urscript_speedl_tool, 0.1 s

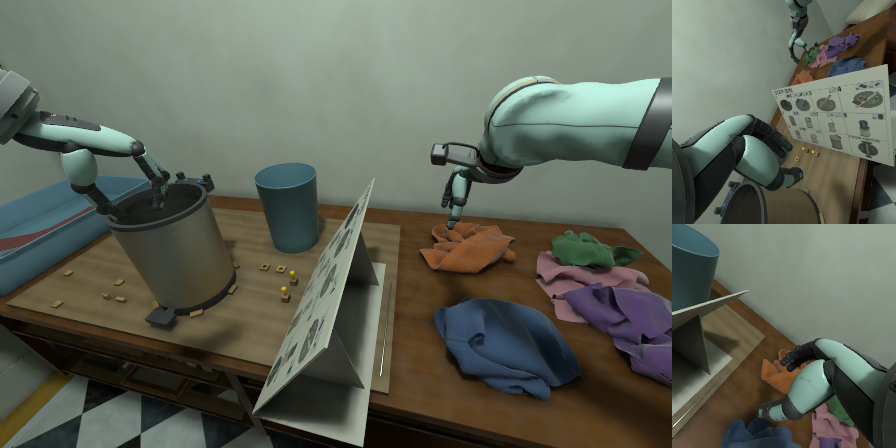R 187 250 390, -16 99 2, 27 2 96, 58, tips 13 6 104, 18 76 106, 4 77 105. L -244 148 270, 0 100 0, -71 0 -71, 24, tips 12 -21 104, 18 -57 106, 3 -57 105. Base. Camera 1333, -3 56 83, 100 5 0

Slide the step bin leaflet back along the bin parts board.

speedl(in_tool([0.048, -0.181, 0.114, -0.02, 0.57, -0.04]), a=5) # right
rq_move(126) # right
set_thumb([0.000, -0.029, 0.001]) # right
set_index([0.000, -0.031, 0.000]) # right
set_middle([0.000, -0.034, 0.000]) # right
speedl(in_tool([0.000, 0.000, 0.000, 0.00, 0.00, 0.00]), a=5) # left
rq_move(177) # left
set_thumb([0.000, 0.000, 0.000]) # left
set_index([0.000, 0.000, 0.000]) # left
set_middle([0.000, 0.000, 0.000]) # left
set_base([0.000, 0.000, 0.00])
